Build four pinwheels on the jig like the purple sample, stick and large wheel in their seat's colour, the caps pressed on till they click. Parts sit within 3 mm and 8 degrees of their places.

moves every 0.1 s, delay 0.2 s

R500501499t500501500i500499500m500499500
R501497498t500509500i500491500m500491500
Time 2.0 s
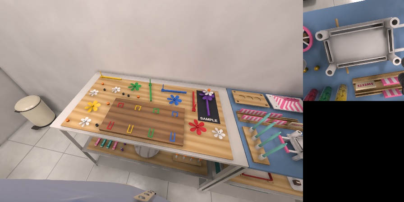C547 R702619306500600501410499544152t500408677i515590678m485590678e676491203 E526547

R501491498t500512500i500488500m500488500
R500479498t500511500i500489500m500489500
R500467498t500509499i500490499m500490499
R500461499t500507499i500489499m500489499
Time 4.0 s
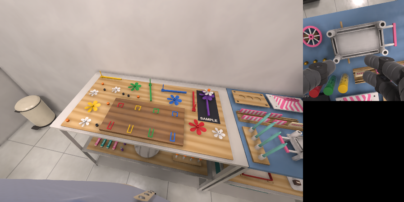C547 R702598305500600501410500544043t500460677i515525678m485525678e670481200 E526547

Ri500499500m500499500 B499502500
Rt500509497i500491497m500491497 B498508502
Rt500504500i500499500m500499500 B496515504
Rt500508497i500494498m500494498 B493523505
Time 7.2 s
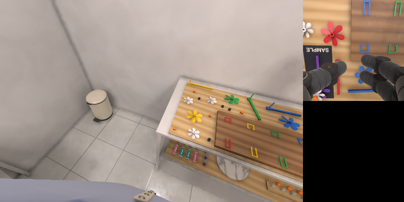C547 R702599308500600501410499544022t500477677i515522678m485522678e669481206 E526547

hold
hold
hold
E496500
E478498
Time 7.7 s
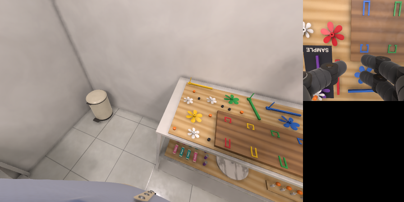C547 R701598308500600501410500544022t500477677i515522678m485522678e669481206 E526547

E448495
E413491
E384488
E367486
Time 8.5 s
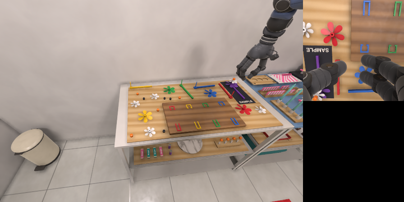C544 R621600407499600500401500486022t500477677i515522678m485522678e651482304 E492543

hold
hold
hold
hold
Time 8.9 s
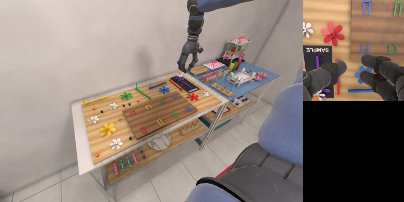C542 R556600437499600500411500455022t500477677i515522678m485522678e617483349 E473541

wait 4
R500499499
R501499499
R502498499
R503498499501501501500
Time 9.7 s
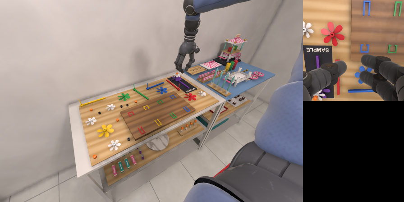C542 R553600438499600500411500454022t500477677i515522678m485522678e616483351 E472541

R503497499
R504497499501501501500
R504496500
R506496500500502501500
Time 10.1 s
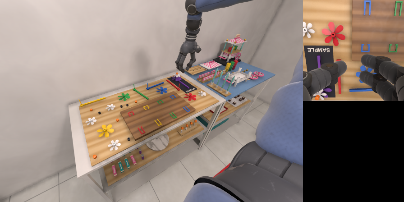C542 R555600438498600501411499455022t500477677i515522678m485522678e618484350 E472541

R506495501501502501500
R507495501501502501500e504499496
R508495500501502501500e504499496
R509494500501502501500e506501496
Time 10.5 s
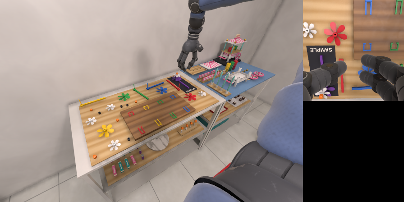C542 R557598439497600502410498457022t500477677i515522678m485522678e620484348 E472541

R510495500501502502500e508502495
R510495501501502502500
R510494501501502502500
R511493501501502502500
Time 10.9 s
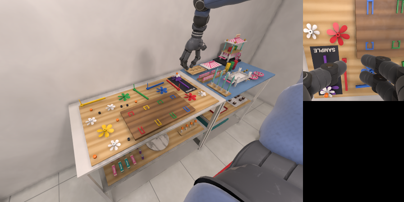C542 R562596440494600503408496460022t500477677i515522678m485522678e623484345 E472541

R512494501501503502500
R512494501502503502500e511502492
R513494500502503503500e511502492
R514493500501503503500
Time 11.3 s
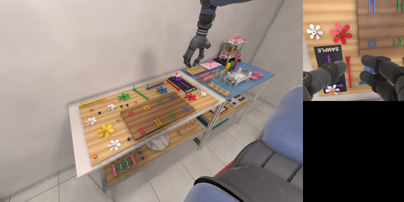C542 R566593441491599505407494463022t500477677i515522678m485522678e628485342 E472541

R514493500501503503500
R514494501502503503500
R515494501502503503500e512505492
R515494500501503503500e510503492
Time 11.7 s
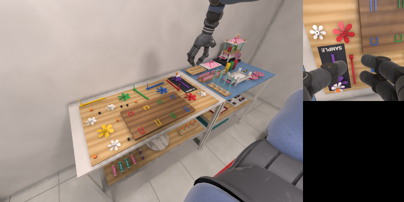C542 R572590441487599508406490467022t500477677i515522678m485522678e633486338 E472541

R515494500501503503500e511505492
R515495500501503504500e513508491
R515496500502504504500e514509491
R515496499502504504500e514510491
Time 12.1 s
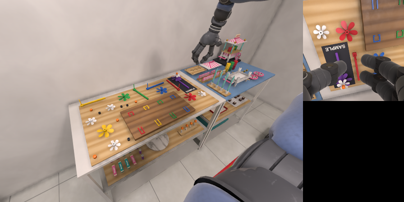C542 R578588442483598510405487471022t500477677i515522678m485522678e639488333 E472541

R515496499501503504500e514510492
R514496500501503504500e513511492
R514497500501503504500e513511492
R514498500502503505500e514513491
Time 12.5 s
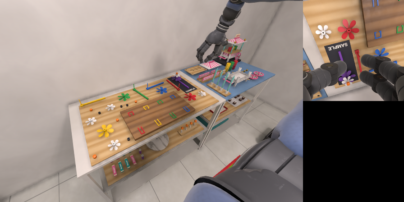C542 R585586443477596513405480476022t500477677i515522678m485522678e645492328 E472541

R514498500502503505500e514513491
R514500499501503505500e514515493
R513500499501503505500e513515493
R512500500501503505500e513516493
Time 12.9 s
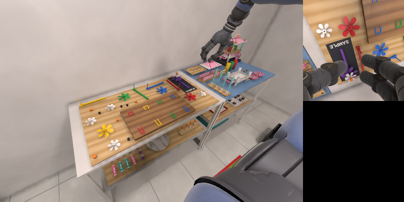C542 R591585444471594516406475479022t500477677i515522678m485522678e652497324 E472541

R511501500501503506500e512517494
R511501500501503506500e512517494
R510503500501503506500e512518494
R509503500501503506500
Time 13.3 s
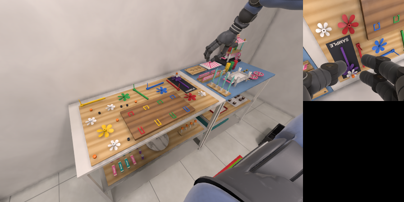C542 R596585444463591519407466483022t500477677i515522678m485522678e657504320 E472541

R507504500501502506500
R506504501501502506500
R505504502501502506500
R504504502501502506500
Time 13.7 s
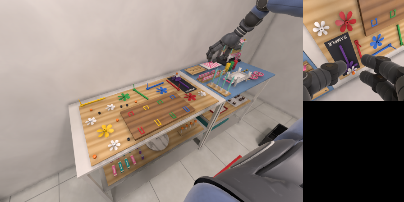C542 R600587445457588522410459486022t500477677i515522678m485522678e663512317 E472541

R502505502501501506500
R501506502501501506500
R499507502501501507500
R498507502501501507500
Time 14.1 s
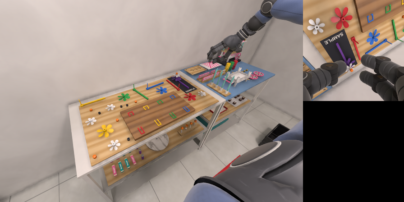C542 R601589447449582524414450487022t500477677i515522678m485522678e666521316 E472541

R497507501501501506500
R496507501501500506500e503521503
R495508500500499506500e503523504
R494510499500499505500e502523505
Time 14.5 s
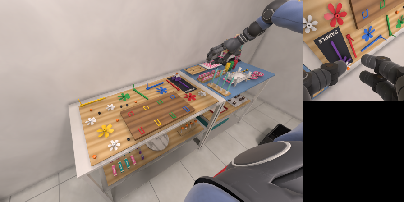C542 R601592448441577526419442488022t500477677i515522678m485522678e669529315 E472541

R493510498500498505500e501520505
R492510497500498505500e500519505
R492510497499498505500e500519506
R492510496499497505500e499518507
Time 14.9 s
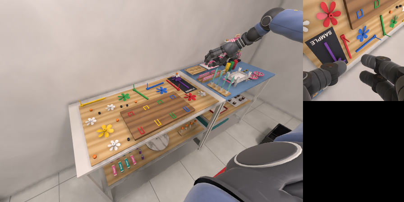C542 R598596449435572524424436486022t500477677i515522678m485522678e670538316 E472541

R491510496499497505500e499515506
R490511495500497504500e498517506
R489510495500496504500e497517508
R488509495500496504500e497516508
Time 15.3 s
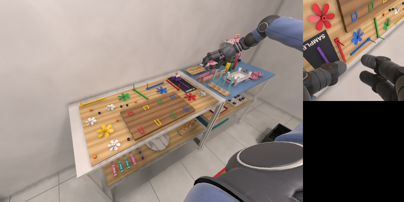C542 R594600448429567521430431484022t500477677i515522678m485522678e671544317 E472541

R488510495499496504500e497515509
R486508496499496504500e496514510
R486508496499496504500e495514511
R485508496500496504500e496514510
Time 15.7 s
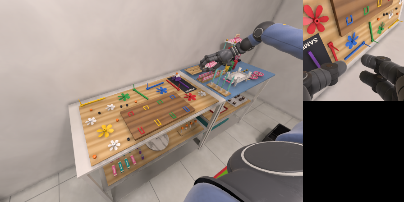C542 R589604447424563516435426480022t500477677i515522678m485522678e670549319 E472541

R485505496500496505500e495513510
R484506496500495504500
R484505497500495504500
R483505497500496504500
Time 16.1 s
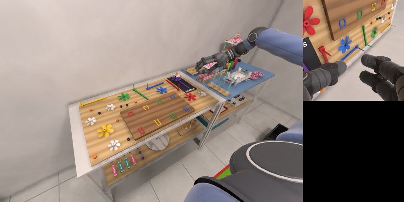C542 R583607446419558511441422477022t500477677i515522678m485522678e669554322 E472541

R483504497500496503500
R483503496500495503500
R483502497501495503500
R482501497501495503500e493507511
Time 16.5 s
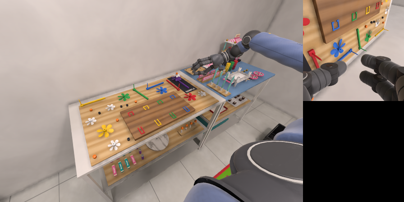C542 R577608445416554506446420474022t500477677i515522678m485522678e667557325 E472541

R482500497500496503500e492504511
R480498497500495504500e491503513
R479499497501494504500e490503514
R480499497501494503500e490502515
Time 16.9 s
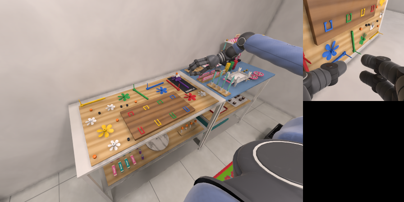C542 R570609444414550500452418470022t500477677i515522678m485522678e665560329 E472541

R481497497501495503500
R483497497501495503500
R484497497501495502500
R484496498501495502500e489499514
